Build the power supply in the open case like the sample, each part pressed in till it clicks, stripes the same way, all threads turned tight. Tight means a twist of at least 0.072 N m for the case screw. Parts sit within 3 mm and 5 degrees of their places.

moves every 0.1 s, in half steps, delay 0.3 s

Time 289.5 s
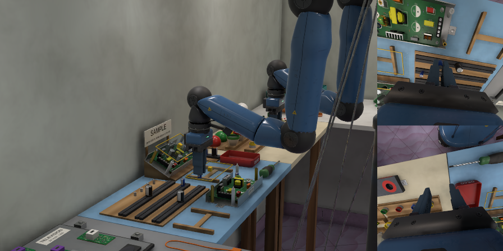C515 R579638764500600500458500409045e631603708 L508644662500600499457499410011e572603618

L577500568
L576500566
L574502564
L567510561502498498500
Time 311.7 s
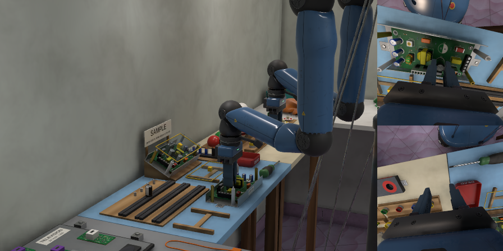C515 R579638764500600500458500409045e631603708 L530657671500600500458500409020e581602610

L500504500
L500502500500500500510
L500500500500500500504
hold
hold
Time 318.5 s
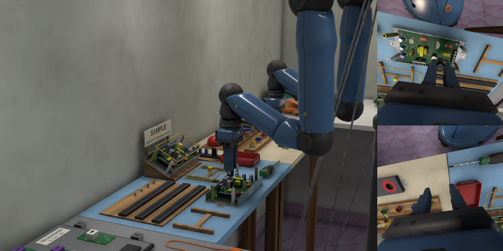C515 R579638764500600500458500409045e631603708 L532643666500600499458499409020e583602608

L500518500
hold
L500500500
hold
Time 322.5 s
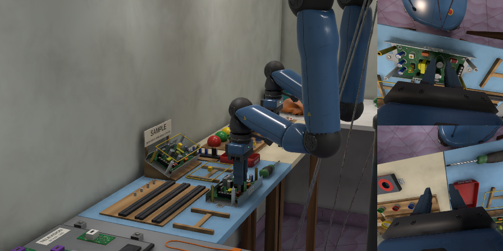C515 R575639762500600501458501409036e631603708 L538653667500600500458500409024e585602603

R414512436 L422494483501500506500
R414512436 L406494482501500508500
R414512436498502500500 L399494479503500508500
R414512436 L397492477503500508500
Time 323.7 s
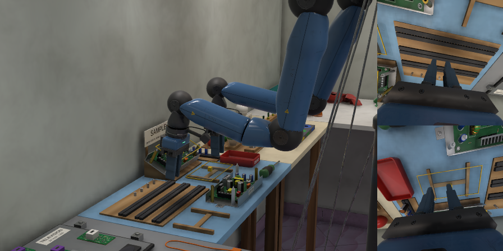C515 R521648720501600500458501409032e601598712 L482645655488599506457501410020e564602621

R502516500 L485496496
hold
L500500500
R500500500
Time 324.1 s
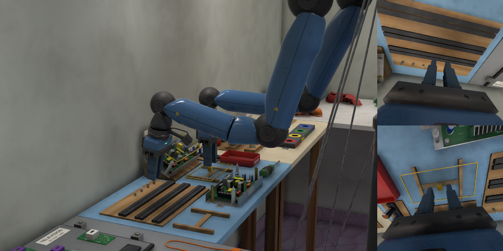C515 R516655717501600500458500409032e595596711 L470644652485599507457500410020e554600623

L500500500
hold
hold
R500510502500502500500
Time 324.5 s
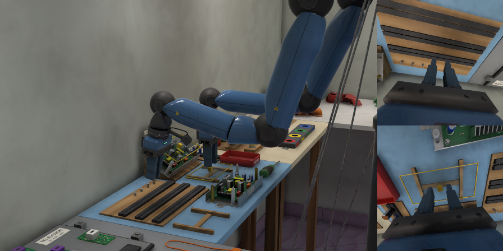C515 R516655717500600500458500409032e596596711 L470644652485599507457500410020e554600623

R498520502500504502500
R498524500
R500524500500502500500
R500514500
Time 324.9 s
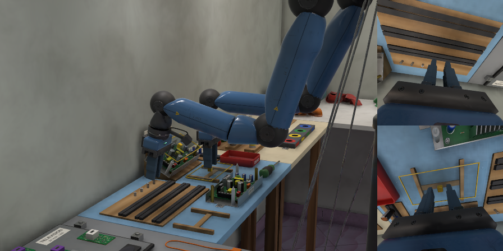C515 R516657717500600500457500410032e596596711 L470644652485599507457500410020e554600623

hold
hold
R500500500500500500468
hold
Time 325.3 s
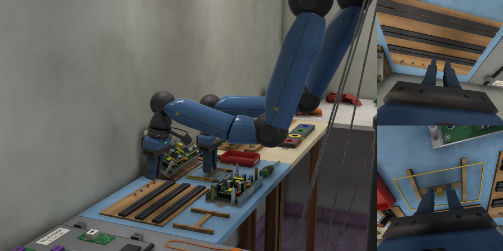C515 R516661717500600500455500411032e595596711 L470644652485599507457500410020e554600623

hold
hold
hold
hold
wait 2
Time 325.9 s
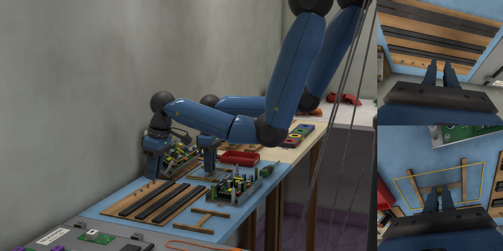C515 R516661717500600500455500411013e595596711 L470644652485599507457500410020e554600623

R500486500
R500470500
R500448498
R503432493
R514434473
R524448449
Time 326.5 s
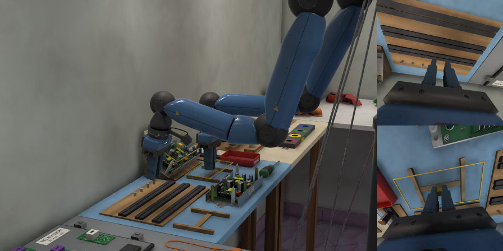C515 R516658717500600500455500411013e596596711 L470644652485599507457500410020e554600623

R529472432500498500500
R534490425
R537500421500498498500
R535500421
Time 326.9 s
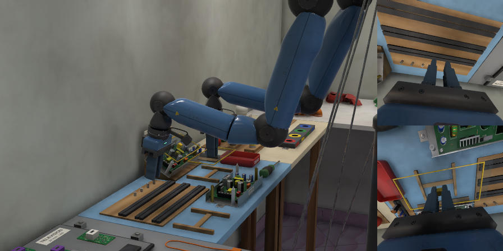C515 R518644711500600500455500411013e598597709 L470644652485599507457500410020e554600623

R535500421500498500500
R533500423
R531502432
R527500443
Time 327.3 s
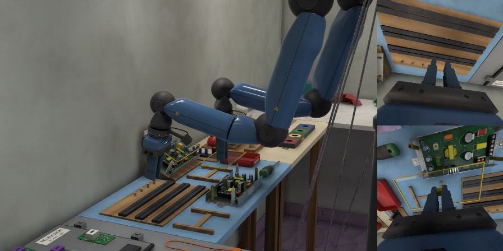C515 R526643694500600501457501410013e604599705 L470644652485599507457500410020e554600623

R519504458
R512508476498498500500
R506514489
R501516496
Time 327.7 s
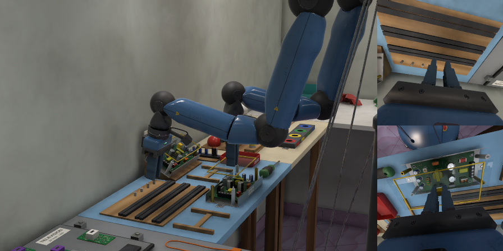C515 R533643678500600501457501410013e608600702 L470644652485599507457500410020e554600623

hold
R500502500
hold
hold
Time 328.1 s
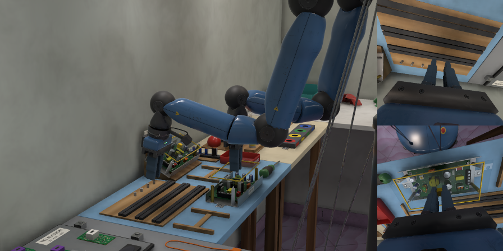C515 R535647675500600500458500409013e609600701 L470644652485599507457500410020e554600623

hold
hold
R500498500
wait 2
R500504500
R500510498500502498500
R500514498
R500512500
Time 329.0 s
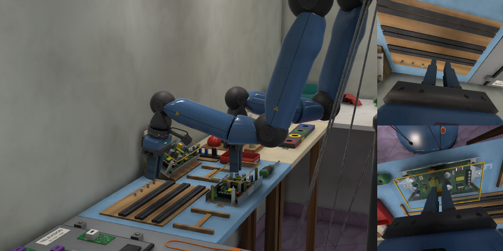C515 R535647675499600500458500409013e610600701 L470644652485599507457500410020e554600623

R500510500
R500508500
hold
hold
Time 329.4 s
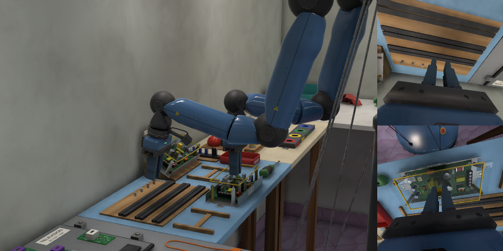C515 R534650675500600500457500410013e609600701 L470644652485599507457500410020e554600623

hold
R502500500500500500511
hold
hold
hold
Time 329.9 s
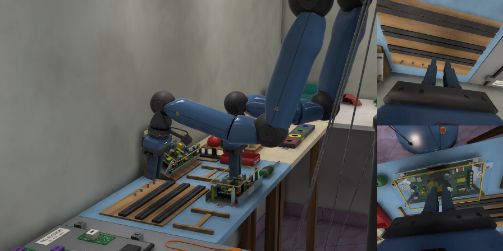C515 R534650675500600500457500410013e609600701 L470644652485599507457500410020e554600623

hold
R500500500
hold
hold
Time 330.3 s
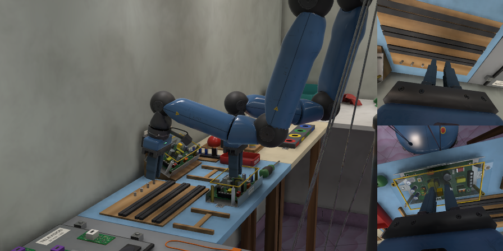C515 R535651675500600500457500410024e610600701 L470644652485599507457500410020e554600623

R500486500 L498500513
R500472500 L493502532
R500462502 L486502557
R503460508 L479504581
R509472519 L476506595
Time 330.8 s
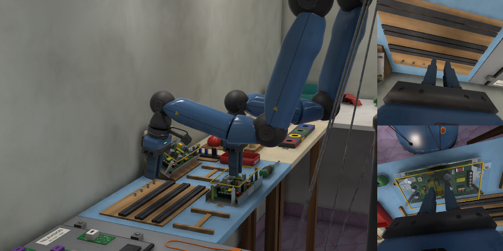C515 R535649675500600500457500410024e609600701 L470644654484599507457500410020e553600623

R516486534500500500521 L476510597500502500500
R528492556 L480528583
R539496574 L486546559
R545496586 L493544530
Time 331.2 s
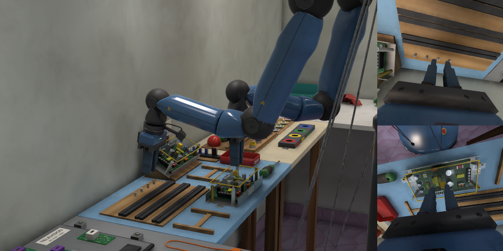C515 R536642678500600500457500410024e610600702 L465646673485599507457500410020e546596631

R548496591 L499532508502500502500
R549498593 L502518500
R547498595
R547496595
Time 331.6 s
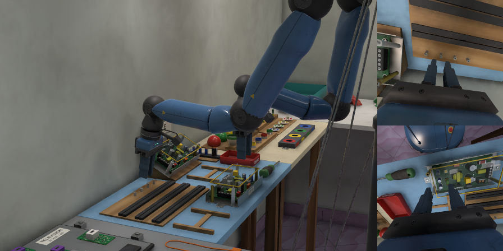C515 R544640695500600499457499410045e619602707 L462655684485599507457500410020e539592638

R549496595
R549498597
R547498597
R547496595
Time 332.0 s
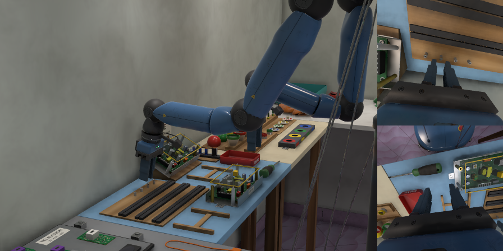C515 R555640716500600499457499410045e631603709 L462656683484598508457500410020e540592638

R549496595
R547496597
R547498597
R544498592
